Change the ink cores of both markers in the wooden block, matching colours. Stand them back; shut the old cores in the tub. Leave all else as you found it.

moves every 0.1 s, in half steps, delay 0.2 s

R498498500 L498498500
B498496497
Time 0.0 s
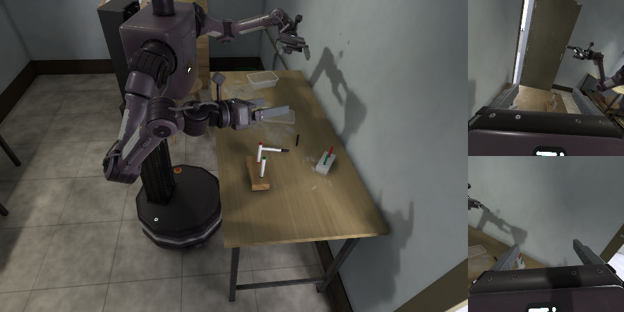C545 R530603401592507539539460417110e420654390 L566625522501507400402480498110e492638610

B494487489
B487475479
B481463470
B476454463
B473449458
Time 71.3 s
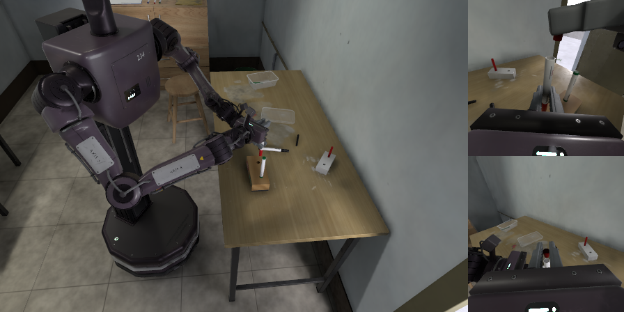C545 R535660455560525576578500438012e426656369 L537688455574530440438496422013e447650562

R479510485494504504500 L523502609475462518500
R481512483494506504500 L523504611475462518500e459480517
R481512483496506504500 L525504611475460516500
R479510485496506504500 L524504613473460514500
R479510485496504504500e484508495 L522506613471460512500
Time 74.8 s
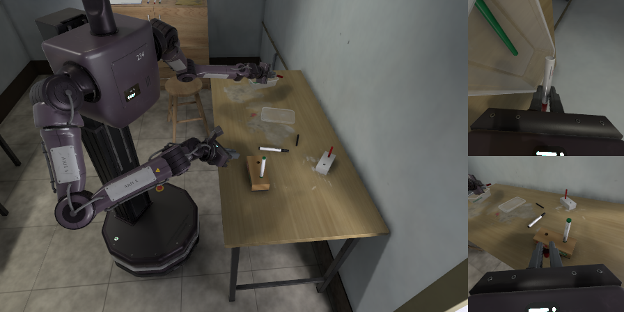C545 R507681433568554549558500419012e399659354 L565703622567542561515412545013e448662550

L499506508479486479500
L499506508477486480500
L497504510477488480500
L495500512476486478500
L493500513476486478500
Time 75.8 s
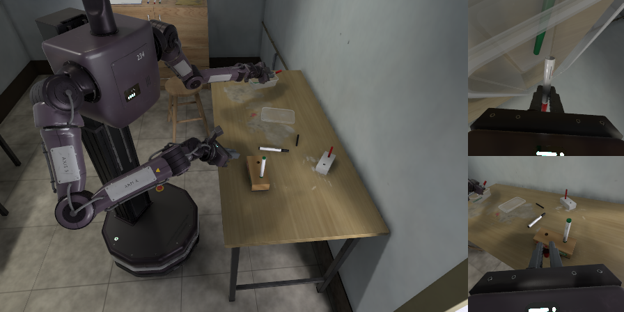C545 R507681433568554549558500419012e399659354 L564705629568542560469442576013e455665543

L491486511481488483500
L493488509485492487500
L494490506489494491500
hold
hold
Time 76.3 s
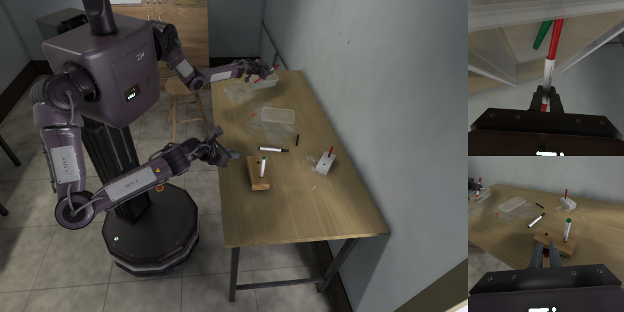C545 R507681433568554549558500419012e399659354 L562701632568542560453462580013e457666541

L498496500500500498500
hold
hold
L510484501
L526470504
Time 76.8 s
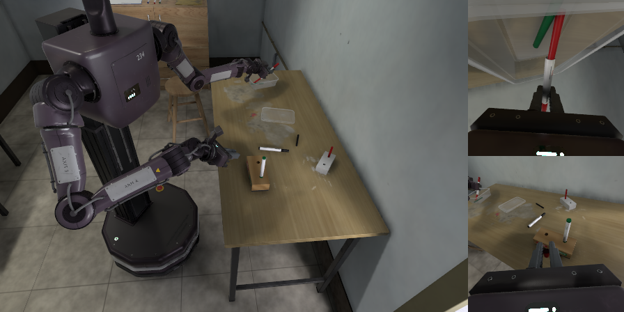C545 R507681433568554549558500419012e399659354 L562701632569542559452465580013e457666541

L532464506
L532464506
L530466500502502502500
L528466492504504504500
L514474475509512507500
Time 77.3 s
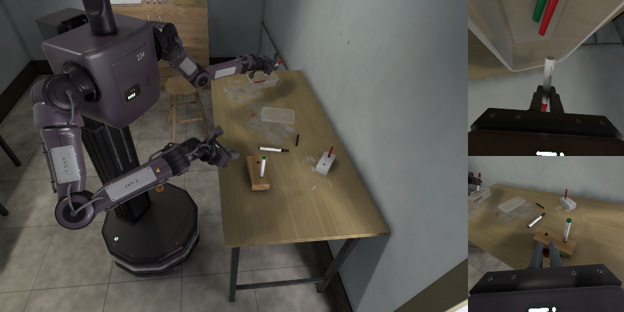C545 R507681433568554549558500419012e399659354 L571693633569542559453464580013e464661543

L501480454515520509500
L492484432521528513500
L486482417527534516500
L484484407531538518500e435522494
L483488401535542518500e434516496
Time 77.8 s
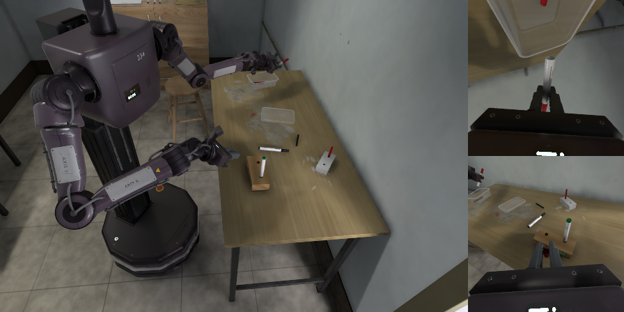C545 R507681433568554549558500419012e399658354 L573688622575541553471449581013e454665543

L481488397537542516500
L479488395537542514500
L479488397537542514500
L479490395539542511500
L479490395539542509500
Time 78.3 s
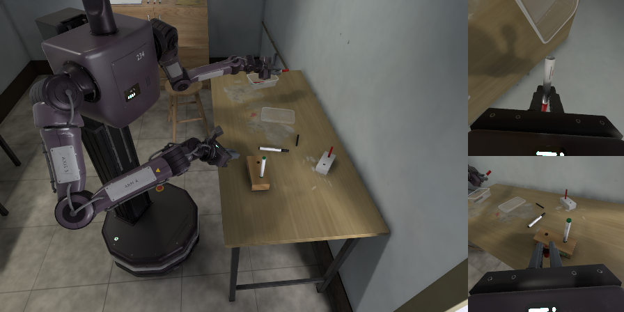C545 R507681433568554549558500419012e399658355 L568685594585539535509423563013e435667544

L479490395539542507500
L477492395541542507500
L477494395540542505500
L477494395540542501500
L477494395540540499500
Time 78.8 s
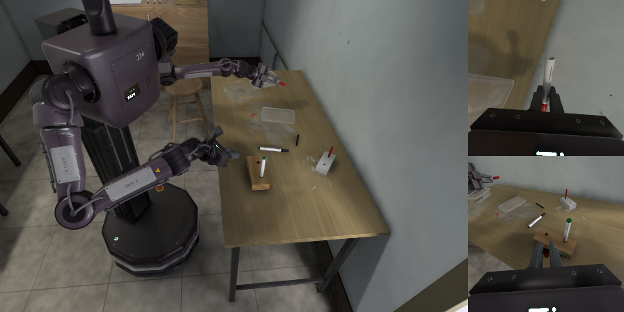C545 R507681433568554549558500419012e399658355 L562683566592537515534408521013e421662549

L477494395540540499500
L475494395540540497500
L475496395540540495500
L475498393542540493500e497484516
L473498394542540491500e503486516
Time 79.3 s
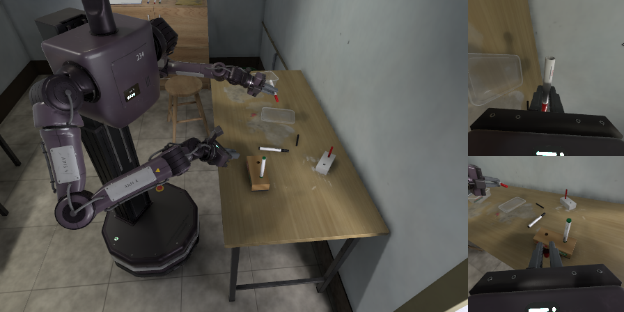C545 R507681433568554549558500419012e399658355 L556682537593535493532410471013e415656555

L473498396539540489500e507486518
L473500396539540487500
L473500396539540485500
L471502394537540484500
L471502394537540484500
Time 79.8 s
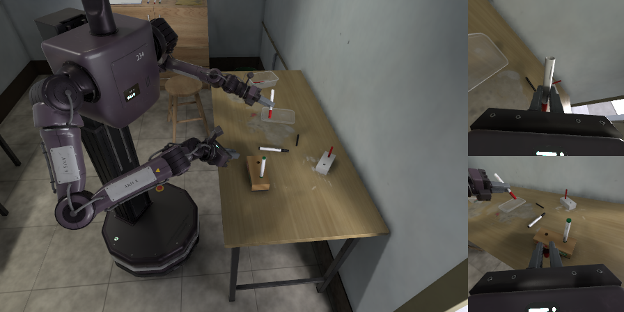C545 R507681433568554549558500419012e399658355 L549683508590533471505428431013e418652559

L471502396537540480500
L471504394537540478500
L469506396535538478500
L469506396534538476500
L469510398532538474500e549518487
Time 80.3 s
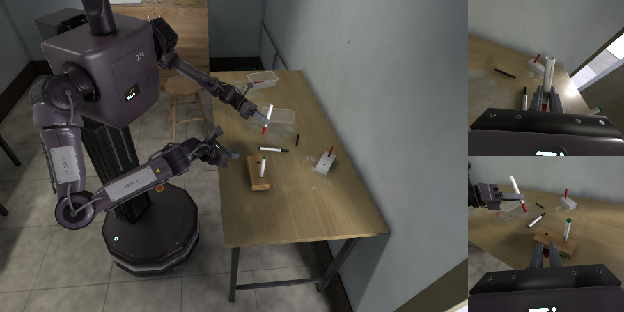C545 R507681433568554549558500419012e399659355 L542684479581532450465458416013e429652562

L471514402530536474500e545522481
L474518416524532476500e541522477
L478524433519526481500
L485528457513516487500
L490528475508510493500
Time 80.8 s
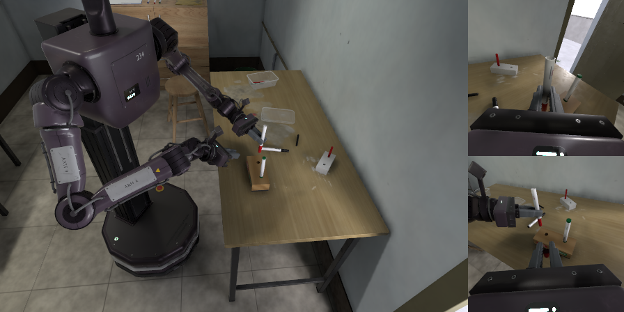C545 R507681433568554549558500419012e399659355 L535688453569530434433493426013e440657557

L493518488
hold
hold
hold
L498510500500500498500
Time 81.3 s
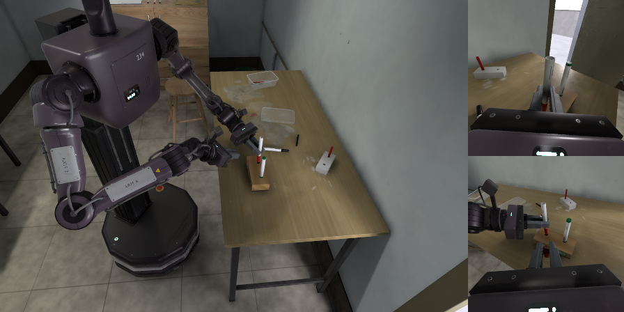C545 R507681433568554549558500419012e399659355 L533693448566530432428500430013e441659555

L500522500
L500528500
L498530498
L498528498
L498524498500500500523
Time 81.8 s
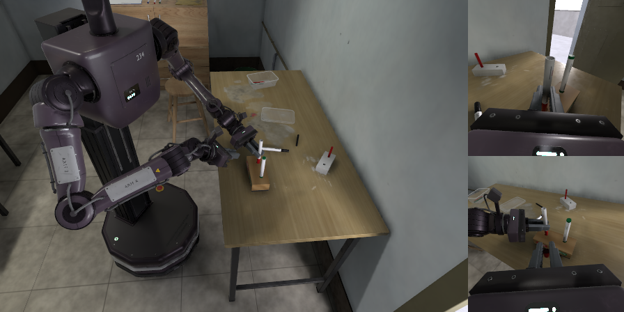C545 R507681433568554549558500419012e399659355 L534699448567530432428500430013e441660553

L498514498
hold
hold
hold
hold
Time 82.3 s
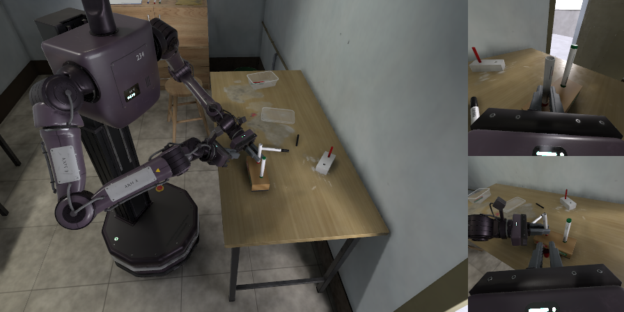C545 R507681433568554549558500419012e399659355 L533703448567530432428500430020e441661552

hold
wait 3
L481492517
L466484536
L467478546502498500500e475464540
L481474551502496502500e480464537
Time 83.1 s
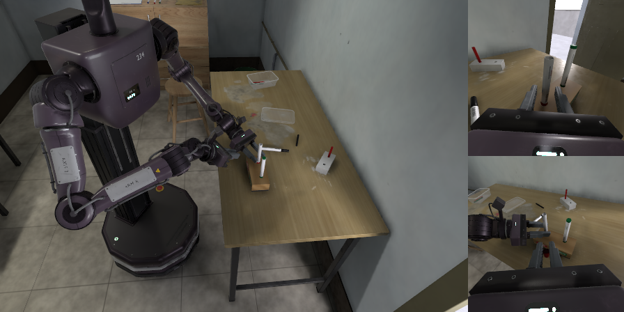C545 R508681433568554549558500419012e399659355 L531702451566530432428500430036e438658556

L520472557504490506500e500466530
L558470560509484507500e519474521
L582470555509482507500e535488508
L591474546507482510500e546498499
L597478536507482510500e555508486
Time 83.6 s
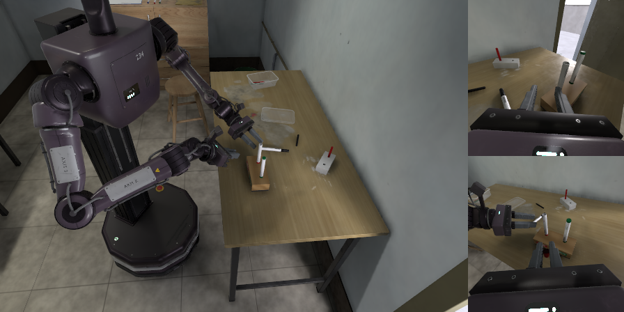C545 R507681433568554549558500419012e399658355 L536695466571536439435500424036e440650563

L600482527509482509500e562516474
L601486515509482511500
L603490505507482510497
L602492495505484510500
L602494489505484510495
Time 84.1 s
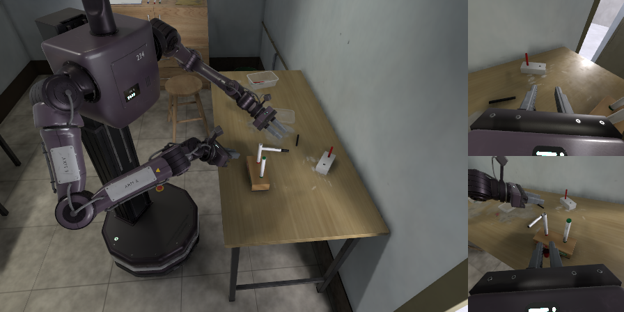C545 R507681433568554549558500419012e399659355 L564690473576547455449500414036e457654556

L599498485505486508500e575520421
L597504482505488508500e573514415
L593510478503488508500e573502415
L585514478502490506500e565492420
L561518480
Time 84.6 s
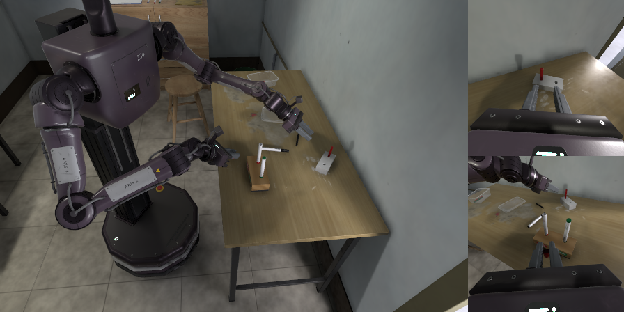C545 R507681433568554549558500419012e399659355 L593691470577555467461500408031e477657535

L537516486502498500500
L516510495
L502502498
hold
hold
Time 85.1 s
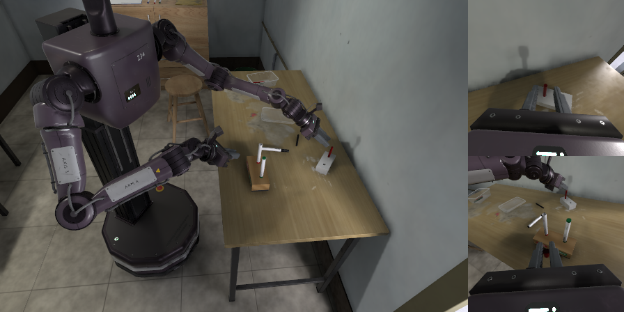C545 R507681433568554549558500419012e399658355 L606695467577557471465500406031e485656526

L508506495500500500496
L517514491500500500492
L523518490
L523518490500500500489
L520514493
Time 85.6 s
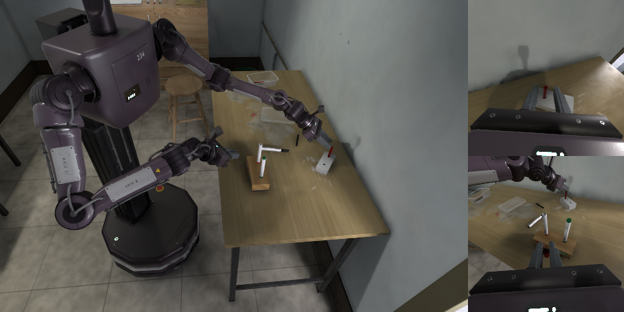C545 R507681433568554549558500419012e399658355 L610698465577557471464500407023e488654521

L515512491
L508506495
hold
hold
L496496500500500500487
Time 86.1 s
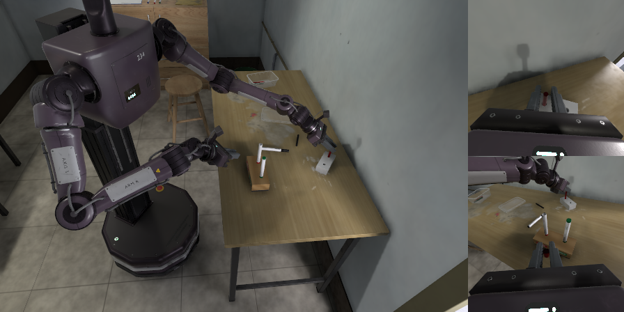C545 R507681433568554549558500419012e399658355 L614701464577557471464500407020e491652516

hold
L498498500
hold
hold
hold
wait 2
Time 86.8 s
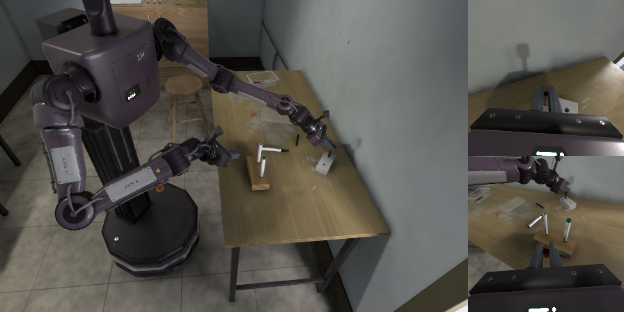C545 R507681433568554549558500419012e399658355 L614701464577557471464500407008e491652516

L496476498500500500497
L496452498
L492438501
L484434499500502500500e497500516
L467436492500508500500e489506521
L451440489500510500500
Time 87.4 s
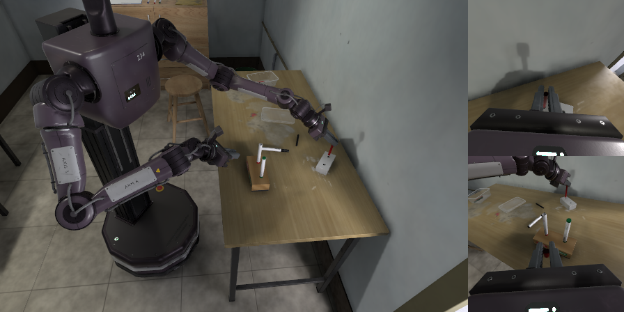C545 R507681433568554549558500419012e399659355 L612690463576557470464500407008e490652520

L433442486500514500500
L419440483500516500500
L410442480500518500500
L406448478500520500500
L404452478500520500500e474508528
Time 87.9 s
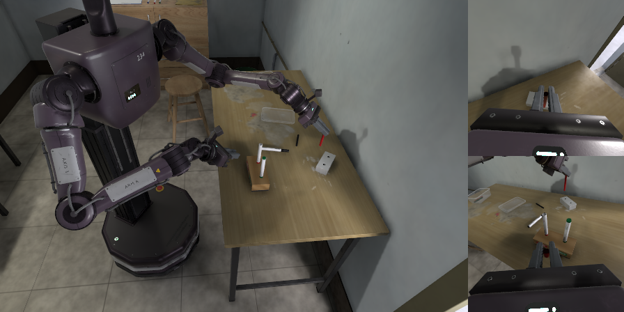C545 R507681433568554549558500419012e399659355 L594674460572557461452500412008e483654532

L404456478500520500500e474508524
L402462478500520500500e476504524
L398466479500520502500e478502524
L396472479500520502500e478502524
L396476479500520500500e478502524
